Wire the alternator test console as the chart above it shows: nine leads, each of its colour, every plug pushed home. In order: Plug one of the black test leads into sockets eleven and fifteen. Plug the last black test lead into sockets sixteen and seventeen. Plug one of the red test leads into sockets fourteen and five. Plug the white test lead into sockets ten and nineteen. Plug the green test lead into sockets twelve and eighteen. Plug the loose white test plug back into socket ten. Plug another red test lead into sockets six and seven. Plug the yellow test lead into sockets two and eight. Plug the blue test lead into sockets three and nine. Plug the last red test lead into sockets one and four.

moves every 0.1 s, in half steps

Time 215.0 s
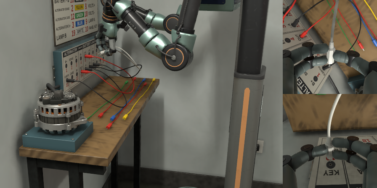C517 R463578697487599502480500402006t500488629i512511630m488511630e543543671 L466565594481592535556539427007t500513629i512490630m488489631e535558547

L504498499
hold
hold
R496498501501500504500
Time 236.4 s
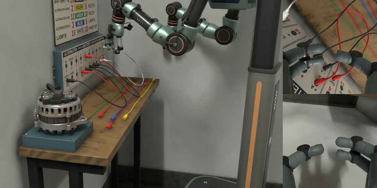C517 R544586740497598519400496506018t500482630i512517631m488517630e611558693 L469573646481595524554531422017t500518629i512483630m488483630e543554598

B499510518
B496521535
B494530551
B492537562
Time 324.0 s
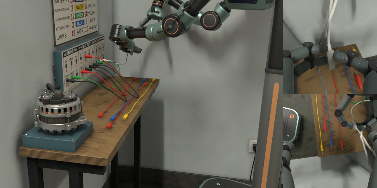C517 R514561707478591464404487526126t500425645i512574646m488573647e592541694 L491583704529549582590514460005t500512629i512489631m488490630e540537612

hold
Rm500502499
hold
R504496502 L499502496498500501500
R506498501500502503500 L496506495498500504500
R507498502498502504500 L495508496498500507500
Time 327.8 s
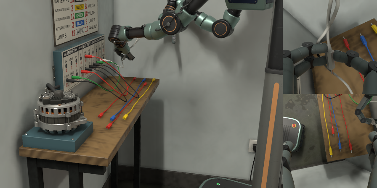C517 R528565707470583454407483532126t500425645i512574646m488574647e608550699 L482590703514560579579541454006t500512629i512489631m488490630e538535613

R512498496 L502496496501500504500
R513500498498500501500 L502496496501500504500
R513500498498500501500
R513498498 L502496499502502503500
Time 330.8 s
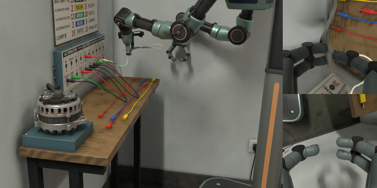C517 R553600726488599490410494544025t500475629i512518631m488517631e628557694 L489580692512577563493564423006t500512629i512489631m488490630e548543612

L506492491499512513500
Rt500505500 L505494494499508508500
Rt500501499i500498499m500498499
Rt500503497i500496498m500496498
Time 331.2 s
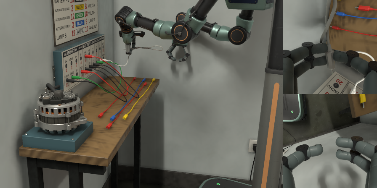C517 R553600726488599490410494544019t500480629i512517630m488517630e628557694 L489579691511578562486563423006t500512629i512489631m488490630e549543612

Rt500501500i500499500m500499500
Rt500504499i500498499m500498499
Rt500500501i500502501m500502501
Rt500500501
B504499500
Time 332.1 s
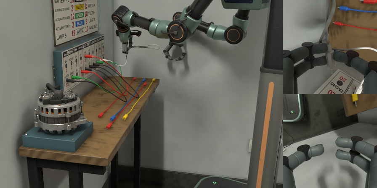C517 R547600731488599490411494544017t500482629i512517630m488517630e623557699 L484579696511578562486563423006t500512629i512489631m488490630e544543617

hold
hold
hold
hold
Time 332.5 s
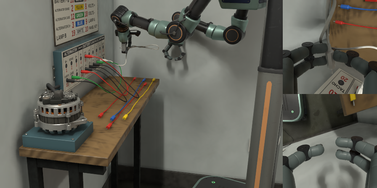C517 R548600730487599490411493544017t500482629i512517630m488517630e623557699 L484578696510578562486563424006t500512629i512489631m488490630e544544617

hold
hold
hold
hold
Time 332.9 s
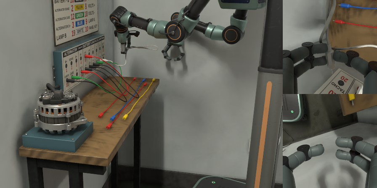C517 R546601731488599489410494544017t500482629i512517630m488517630e622557699 L483579697511578562486563423006t500512629i512489631m488490630e543543617

hold
hold
hold
hold
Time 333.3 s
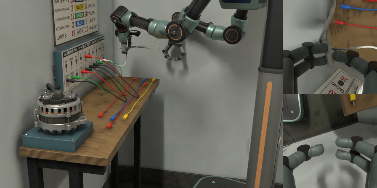C517 R547600731488599490411494544017t500482629i512517630m488517630e623557699 L484579696511578562486563423006t500512629i512489631m488490630e544543617

L482494496499506506500
L464486494498510511500
L451482494499514516500
L445484496497516517500
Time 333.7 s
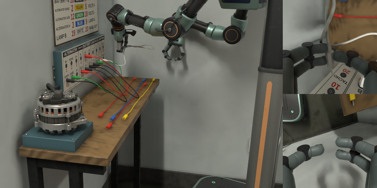C517 R547600731488599490411494544017t500482629i512517630m488517630e623557699 L477577696509579560477561424006t500512629i512489631m488490630e538540617

L445494503498512514500
L453504514499506508500
L465510516
L473510514t500486492i500513493m500512494
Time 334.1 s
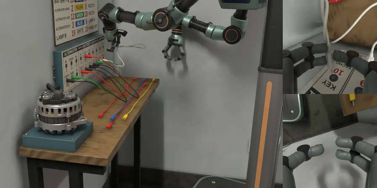C517 R547600731488599490411494544017t500482629i512517630m488517630e623557699 L467578698508580559469558425006t500512629i512489631m488490630e529531619

L488506507t500487492m500511494
L496500501t500488493i500512493m500510494
hold
hold
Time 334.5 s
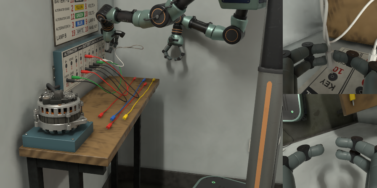C517 R547600731488599490410494544017t500482629i512517630m488517630e623557699 L465579699508580559469558425006t500512629i512489631m488490631e527529620

hold
L496496498501502502500
L492496499
L488500501
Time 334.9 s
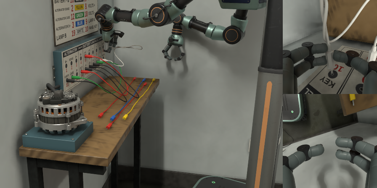C517 R547600731488599490410494544017t500482629i512517630m488517630e623557699 L463579699507580559468558425006t500512629i512489631m488490631e526527620

L492502503
L492500503
L493498500
hold
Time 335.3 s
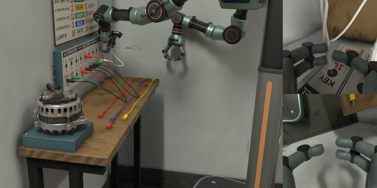C517 R547600731488599490411494544017t500482629i512517630m488517630e623557699 L461580700508580559468558425006t500512629i512489631m488490631e523523621

Lt500487492m500511494
Lt500486491i500514492m500513493
L499496498t500484490i500515491m500514492
Lt500483489i500516490m500514491
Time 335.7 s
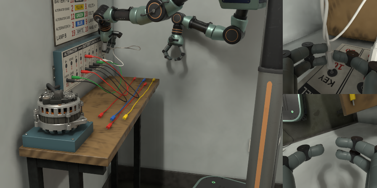C517 R547600731488599490411494544017t500482629i512517630m488517630e623557699 L461580700508580559468558425005t500512629i512489631m488490631e523523621

hold
hold
hold
hold
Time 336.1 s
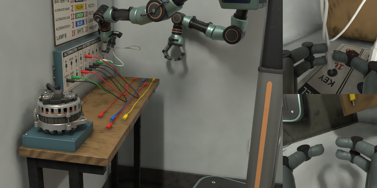C517 R547600731488599490411494544017t500482629i512517630m488517630e623557699 L461580700508580559468558425005t500512629i512489631m488490631e523523621

hold
hold
L499494496502498503500
L499492496502496506500
L498492494503496508500
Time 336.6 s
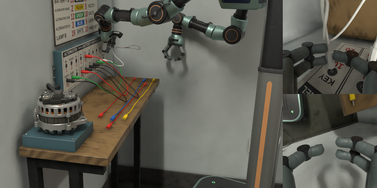C517 R547600731488599490411494544017t500482629i512517630m488517630e623557699 L461579700505580560467558425005t500512629i512489631m488490631e524525621

L498492494503494508500
L498490494503494508500
L498490494503494508500
L498490494
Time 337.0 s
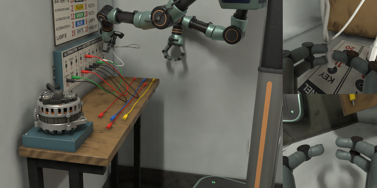C517 R547600731488599490411494544017t500482629i512517630m488517630e623557699 L461579700500579561467558425005t500512629i512490630m488490631e528530619

hold
L496492495
hold
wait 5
L495490494
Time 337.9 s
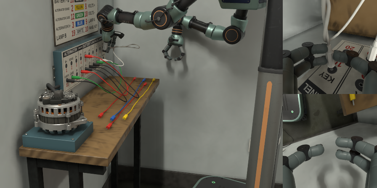C517 R547600731488599490411494544017t500482629i512517630m488517630e623557699 L461579699499579561468558425005t500512629i512490630m488490631e528531619

L492488493
L488490494
L483490497
L480492500
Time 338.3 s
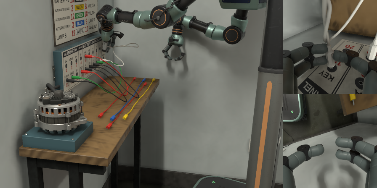C517 R547600731488599490411494544017t500482629i512517630m488517630e623557699 L460578699499579561467558425005t500512629i512490630m488490631e527529619

L482494499
L482492499
L479492498
hold
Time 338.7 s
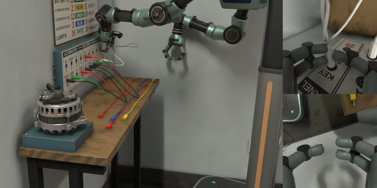C517 R547600731488599490411493544017t500482629i512517630m488517630e623557699 L459579700499579561468558425005t500512629i512490630m488490631e525527620

L486494498
L496494495
L504494495
L505494494
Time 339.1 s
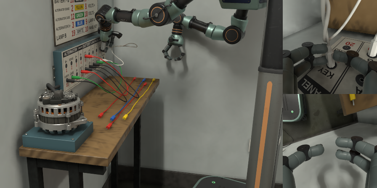C517 R547600731488599490410494544017t500482629i512517630m488517630e622557699 L458579700499579562468558425005t500512629i512490630m488490631e526528620

L506496495
hold
L506494495
hold
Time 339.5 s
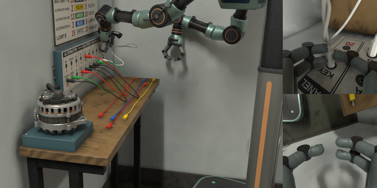C517 R547600731488599490410494544017t500482629i512517630m488517630e623557699 L458579700499579562467558425005t500512629i512490630m488490631e526529620

hold
hold
L505496496
hold
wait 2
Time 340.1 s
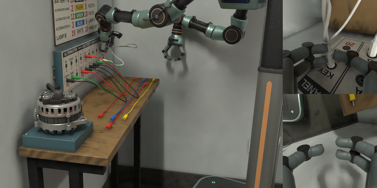C517 R547600731488599490410494544017t500482629i512517630m488517630e623557699 L458579700499579562467558425005t500512629i512490630m488490631e526528620

R504502502502502499500 Li500515492
R508504507505502496500 Lt500487491i500512494m500511493
R511508509508502494500 Lt500496496i500503498m500502497
R513510511508504494500 Lt500504500i500495500m500495499
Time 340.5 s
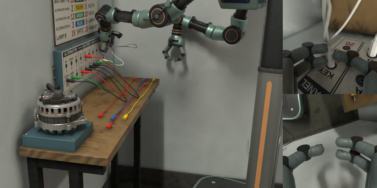C517 R548602733490599493411495545017t500482629i512517630m488517630e623557698 L458579700499579562467558425006t500513629i512490630m488490631e526528620

R515512514510506493500 L504496495t500506500i500493500m500493499
R517514517511506492500 L504494495i500493501m500493500
R516516518513504491500 L506484488m500496500
R516518518513504491500 L513472478t500501500i500499500m500499500
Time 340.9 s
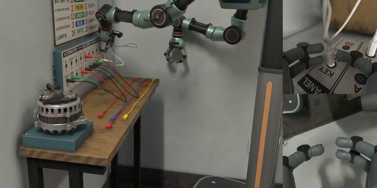C517 R551605736496600500412496548017t500482629i512517630m488517630e623558697 L459577699498579562467558425019t500518629i512482631m488482631e527530619

R515516517513506491500 L525468462500498500500
R516514515511506492500 L537468448499494498500t500499500i500501500
R513512515510504493500 L540484433494482495500
R512510513508504494500 L539502425490472493500
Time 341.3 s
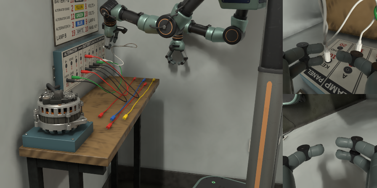C517 R554609740502600508414498551017t500482629i512517630m488517630e622558696 L465572689496580560473557423019t500518629i512483631m488483630e535540613

R510510510508504494500 L535516420487466492500
R508506507506504495500 L533520419487464492500
R506506505505502496500 L532520418489464491500
R506504505503502498500 L532520418489464491500
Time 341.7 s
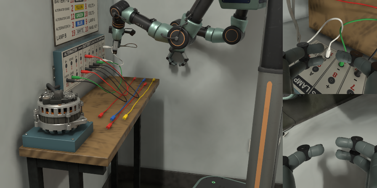C517 R555610742506599512415498553017t500482629i512517630m488517630e622558696 L471575674487585552494551414018t500518629i512483631m488483630e546550605

L533520419486464491500
L531520420486464491500
L531518423489466491500
L533520419489464491500
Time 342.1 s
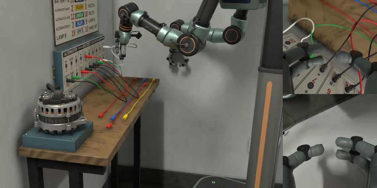C517 R556611743506599513416499553017t500482629i512517630m488517630e622558696 L478580655480590538523542412018t500518629i512483631m488483630e555555596

L531520420487464492500
L531520420486464491500
L529518422486466491500
L529516424487466492500
